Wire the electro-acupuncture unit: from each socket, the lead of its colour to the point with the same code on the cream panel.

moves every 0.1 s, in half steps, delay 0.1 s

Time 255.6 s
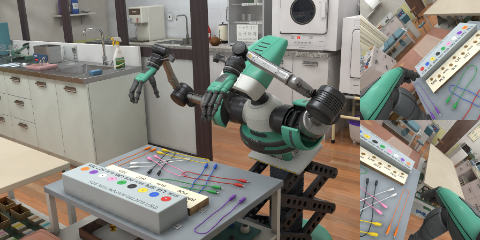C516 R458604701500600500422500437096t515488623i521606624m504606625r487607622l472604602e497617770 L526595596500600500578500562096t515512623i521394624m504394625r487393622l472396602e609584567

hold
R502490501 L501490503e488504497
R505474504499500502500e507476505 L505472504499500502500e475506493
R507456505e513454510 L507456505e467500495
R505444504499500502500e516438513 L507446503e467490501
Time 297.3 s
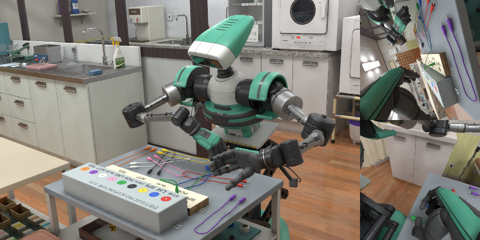C516 R532653650530587538578501437008t518531607i518564608m507544574r490540566l479539560e443624708 L524631540412543479524500403096t515512623i521394624m504394625r487393622l472396602e613614596

R509524500505502493500
R504518500502500494500
R502512501
R502510501501500498500
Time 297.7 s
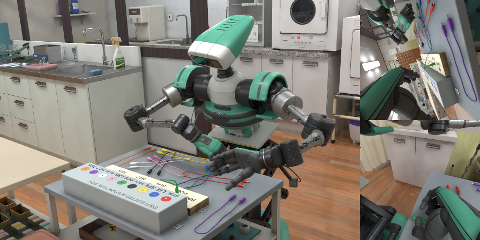C516 R534657650534585541577499437008t518531607i518564608m507544574r490540566l479539560e444628709 L524631540412543479524500403096t515512623i521394624m504394625r487393622l472396602e613614596

R504508502
R503508503
R501504503
hold
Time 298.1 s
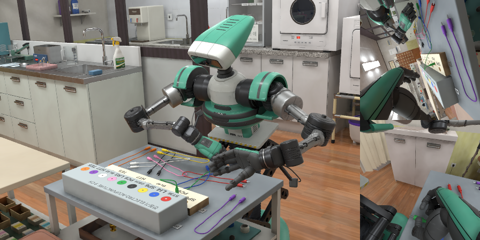C516 R534659651535584541577499437008t518531607i518564608m507544574r490540566l479539560e445629709 L524631540412543479524500403096t515512623i521394624m504394625r487393622l472396602e613614596

hold
R500508500501502498500
R500518500501504498500
R498528499
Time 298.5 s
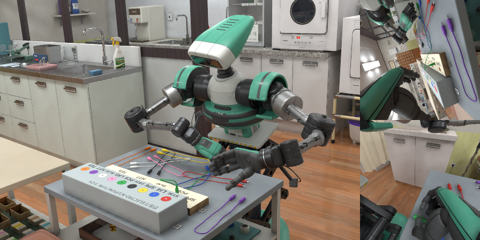C516 R534661651536584541577499436008t518531607i518564608m507544574r490540566l479539560e445630710 L524631540412543479524500403096t515512623i521394624m504394625r487393622l472396602e613614596

R500530500500504500500e499506506
R500528500e500504504
R500520500
R500514500
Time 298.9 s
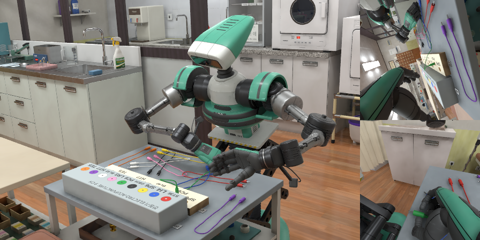C516 R534667650537584540575499434008t518531607i518564608m507544574r490540566l479539560e445632711 L524631540412543479524500403096t515512623i521394624m504394625r487393622l472396602e613614596

R502510501
hold
R499506502i499500500
hold
Rr500500501
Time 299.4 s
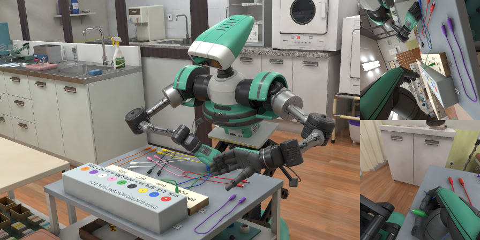C516 R534668650537584540575498434008t518531606i518563607m507544574r490540566l479539560e445632712 L524631541412543479524500403096t515512623i521394624m504394625r487393622l472396602e613614596

Rt499499501
Rt499505501i500496501
Rt499505500
Ri500495500
Ri501495500
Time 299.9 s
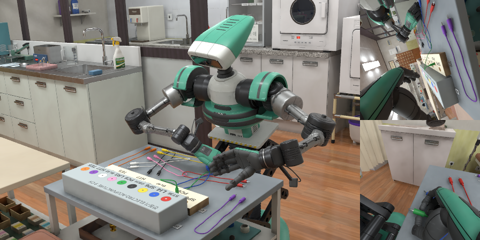C516 R534667650537584540575498434004t518534606i518561608m507544574r490540566l479539560e445632712 L524631541412543479524500403096t515512623i521394624m504394625r487393622l472396602e613614596

Rt499497500i500499500
Rt500502498i501495498m500500499r500500498l500500499
Rt501509496i502490495m500500497r500500497l500500497
Rt501513494i502487493
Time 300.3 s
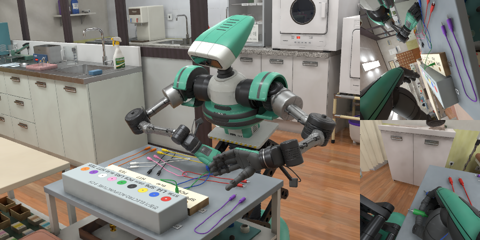C516 R534668650537584540575498434002t518534606i519558607m507544574r490540566l479539560e445632712 L524631541412543479524500403096t515512623i521394624m504394625r487393622l472396602e613614596

Rt501513494m500500497r500500497l501500497
Rm500500497r500500497l501501497
Rt501513493m500500497r500500497
R499504502i495490494m500500497r500500497l500500498
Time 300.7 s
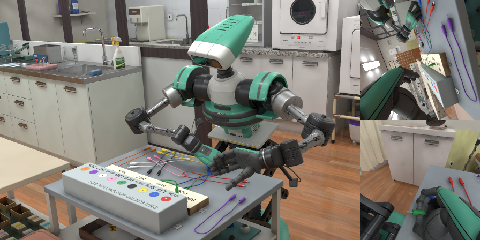C516 R534668650537584540575498434000t518536605i526555607m507544570r490540562l479539556e445632712 L524631541412543479524500403096t515512623i521394624m504394625r487393622l472396602e613614596

R500496500i495490495m500500497r500500497l500500498
R500484500
R502472501t502511494i494492496m500500497r500501497l500501498
R502464501t502507497i495494498m500500497l500501498
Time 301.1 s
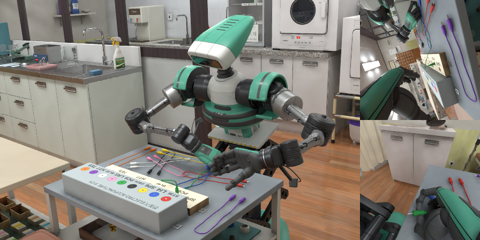C516 R534666650537584540575499434000t516536606i525555607m507544566r490540559l479540553e445632711 L524631540412543479524500403096t515512623i521394624m504394625r487393622l472396602e613614596

R500464500t502506498i496495498
R500472500t502506497m500501498r500501499l500501499
R500482500t502507496i501493496
Rr499501499
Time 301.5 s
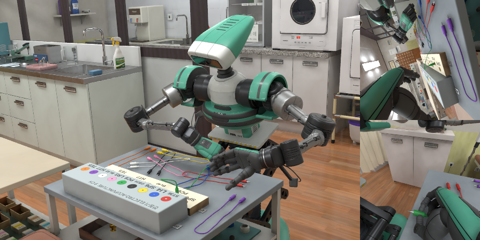C516 R534660650537584540575499434000t516535607i518556608m507544563r490541557l478541551e444630710 L524631541412543479524500403096t515512623i521394624m504394625r487393622l472396602e613614596

hold
hold
R494486498496500505500r500502499
R486468492489502510500
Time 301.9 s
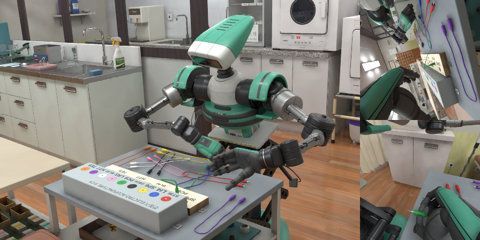C516 R534658650536584540575499434000t517535606i519556608m507545562r490542556l478542551e444629710 L524631540412543479524500403096t515512623i521394624m504394625r487393622l472396602e613614596

R469444480479504519500
R454430469468504528500e477436497
R441424459464504532500t501508496i501492496e478430499
R431428453464506532500t502510496i502491496e484438502
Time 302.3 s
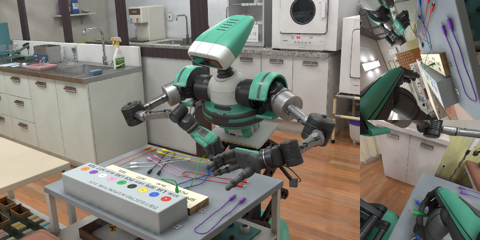C516 R527649646525593526574499433000t517535606i519556608m507545562r490543556l478542551e441620709 L524631540412543479524500403096t515512623i521394624m504394625r487393622l472396602e613614596

R425438448467506531500t501508497i501493497e486448507
R420448443467504531500e490456509
R417458440468504530500e492466509
R413466438469504530500e493474510
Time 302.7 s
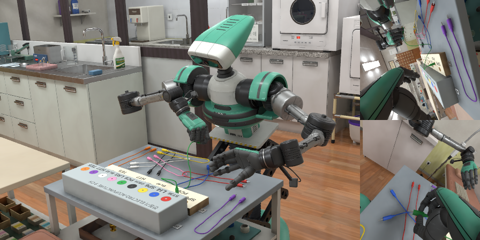C516 R511636633503600500572498430000t517535607i518556608m507545562r490543556l478542551e438609711 L524631540412543479524500403096t515512623i521394624m504394625r487393622l472396602e613614596

R411472438470504528500t502509496i502493496e494480508
R411474438470504528500t502510495i502491495
R411484438472506529500t502511494i502490494
R410486435471506531500t502513493i501489493
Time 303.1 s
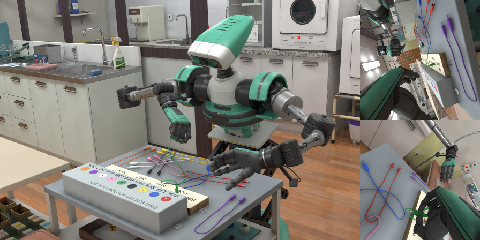C516 R491629619482596478570497429000t517535607i519556608m507545562r490543556l478542551e437604713 L524631541412543479524500403096t515512623i521394624m504394625r487393622l472396602e613614596

R410492435469506530500t502514492i502488492
R410498435469506532500t503515492i503487492e500504504
R411506433468506534500e501508503
R413510434467504536500e503516499
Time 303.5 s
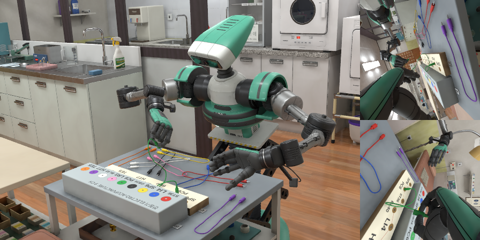C516 R471627604460582460567497426000t517536606i519556608m507545562r490543556l478542551e437604713 L524631540412543479524500403096t515512623i521394624m504394625r487393622l472396602e613614596

R419518436467506536500e504526495
R424522439467506536500
R433528443470506535500
R445534450475504528500
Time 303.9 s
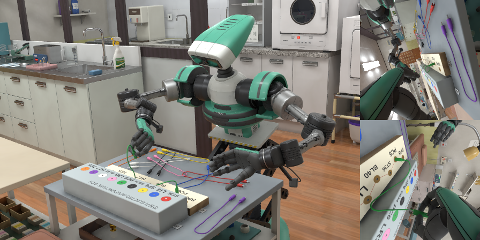C516 R450629588437554445564496423000t517536606i519556608m507545562r490543556l478542551e438611711 L524631540412543479524500403096t515512623i521394624m504394625r487393622l472396602e613614596

R463536464483502519500
R480534476492500509500
R490526487
R498516495t502511494i502490495
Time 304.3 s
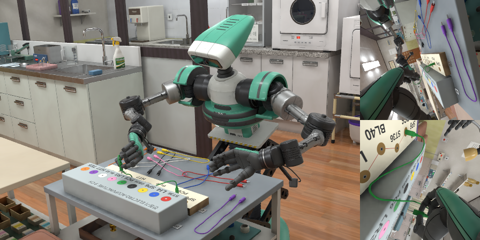C516 R442635581430541441563496423000t517536606i519556608m507545562r490543556l478542551e440616709 L524631540412543479524500403096t515512623i521394624m504394625r487393622l472396602e613614596

R500508500t501507496i501494497
R502502501498500499500
hold
hold
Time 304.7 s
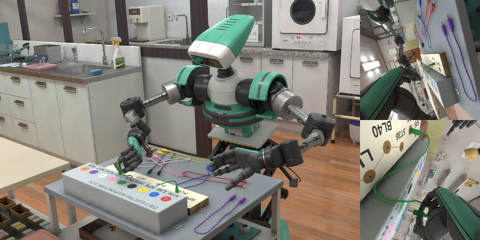C516 R442637580430540441563496423000t517535607i519556608m507545562r490543556l478542551e441618709 L524631540412543479524500403096t515512623i521394624m504394625r487393622l472396602e613614596

R502504501496500498500
R502510501492500499500
R502516501490500498500
R502518501492500499500
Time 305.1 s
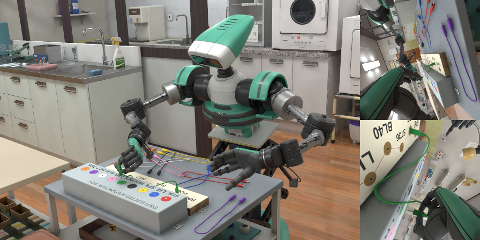C516 R442638580431539439563493423000t517535606i519556608m507545562r490543556l478542551e441620709 L524631540412543479524500403096t515512623i521394624m504394625r487393622l472396602e613614596

R502516501
R502512501498500499500
R502510501
R500506500
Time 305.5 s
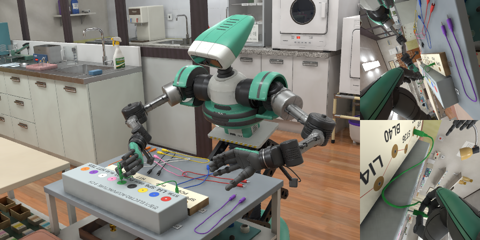C516 R442642580431538438563489423000t517535606i519556608m507545562r490543556l478542551e442624710 L524631540412543479524500403096t515512623i521394624m504394625r487393622l472396602e613614596

R499504502
hold
Rt502508496i502492496
Rt502510495i502491495
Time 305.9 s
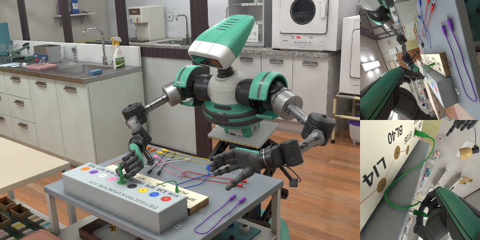C516 R442642580431537438563489423000t517535606i519556608m507545562r490543556l478542551e442625710 L524631541412543479524500403096t515512623i521394624m504394625r487393622l472396602e613614596

R500502500t502513493i502488493m500500501
R498506499t503519489i503483489r500500501
R497512501t504522486i503480486
R496518505t505523485i502479484
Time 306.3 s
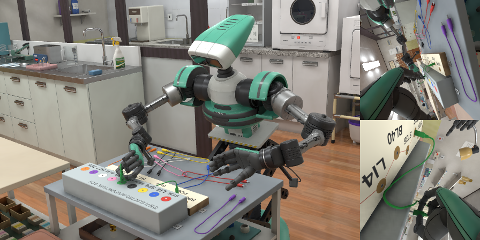C516 R442643580431538438563489423000t516536606i520556608m507545563r490543556l478542551e443626710 L524631540412543479524500403096t515512623i521394624m504394625r487393622l472396602e613614596

R496520505t505523485i504479485
R497524503m500500499r500500499
R497528503
R497524503
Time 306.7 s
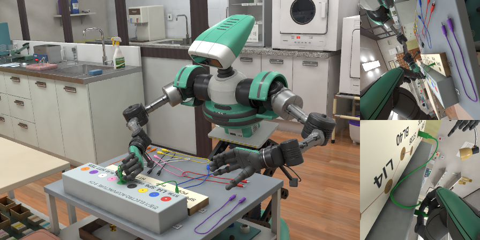C516 R442645580431537437563489424000t515537606i518556608m507545563r490543556l478542551e443627711 L524631541412543479524500403096t515512623i521394624m504394625r487393622l472396602e613614596

R496524505
R497522503
R497518503
R497508501
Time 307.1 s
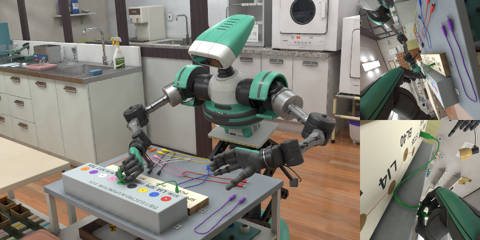C516 R442646580431537437564488424000t514537606i518557608m507545562r490543556l478542551e443628711 L524631541412543479524500403096t515512623i521394624m504394625r487393622l472396602e613614596

R497500501
hold
hold
hold
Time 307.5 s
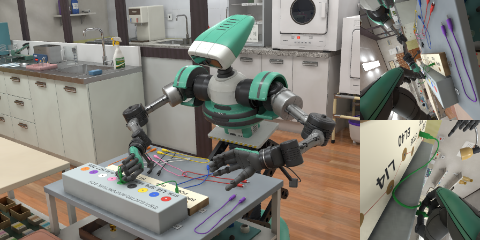C516 R442645580431538438563489423000t515537606i518556608m507545562r490543556l478542551e443627711 L524631540412543479524500403096t515512623i521394624m504394625r487393622l472396602e613614596

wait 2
R499502502 Li499500500m500507500r500502500
Li497500500m500533494r500520501l501508504
Li495500500m501555473r501552487l503537506
Li495500500m502551457r502562457l507561486
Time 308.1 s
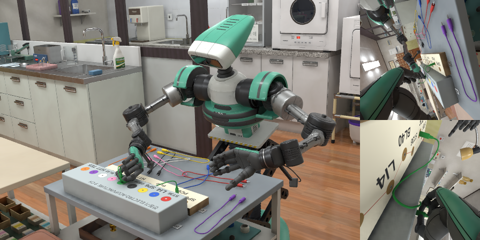C516 R442645580431538438563489423000t515537606i518556608m507545562r490543556l478542551e443627711 L524631540412543479524500403096t515512623i520394624m504405625r488399622l472397603e613614596

Lm502528461r502542447l506554460
Lm501509478r502514461l505527455
Lm501503491r501502487l501504473
Lm500501494r500500498l500500491
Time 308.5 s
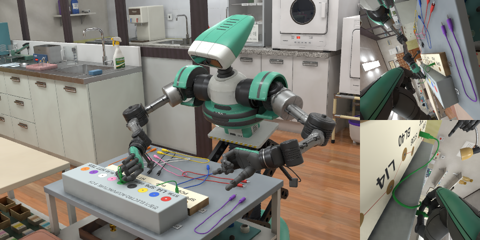C516 R442645580431537438563489423000t515537606i518556608m507545562r490543556l478542551e443627711 L524631540412543479524500403072t515512623i515395624m506456580r490460571l479462572e613614596

Lm500500496r500500498
Rt505520487i504481486m500500501r500500501 L499498506501498498500t500495502i500511502r500499496l500500496
Rt504509495i502491493m500499505r500499502l501499503 L499496517501494492500t500489502i500517500r500500497
Rt503497500i500504498m500498508r500499505l501498507 L499494532505488485500t500489501i500516496
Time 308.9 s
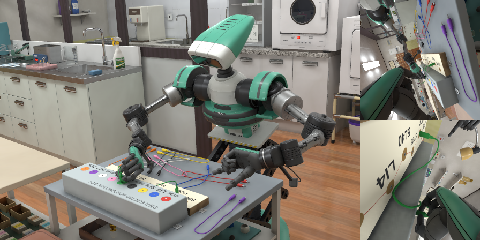C516 R442645580431537438563489423000t515537606i519556608m507545563r490543556l478542551e443627711 L524631541412543478524500403069t515511623i515397624m506457575r490460568l479462562e614614596

R498500504t503492500i499509499m500500506r500498505l500499505 L497492553509480475500t500489500i500512490
R502496505t503490501i499510500m500500504l500499503 L493490571511474470500t500491496i501511484
R508488508t501492501m500500505r500500502l500500502 L492488584514472469500t500490489i501510487
R513474516t500498500i500502500r500500502 L493490593516472468500t500488483i501510493
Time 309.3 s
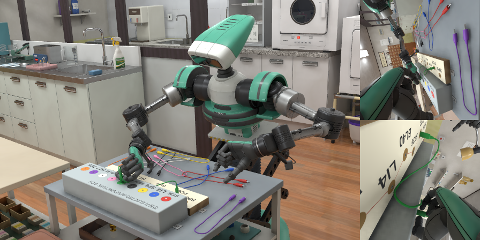C516 R442645581431538438563489423009t518530606i518564607m507544570r490541561l478540557e443627711 L523630551425558470537500407044t515497624i515419615m506457574r490460566l479461559e624609600

R516454524500498500500l500500502 L492492599521472468500t500490485i501510498
R510436542502496501500r500500502 L491494605522472468500t501489492i502512500
R501426564504494502500i500499501r500500502e463440556 L491498607524472469500t501489497i501505500
R484432587507492503500l501500501 L490500609526470470500t501488499i500504500
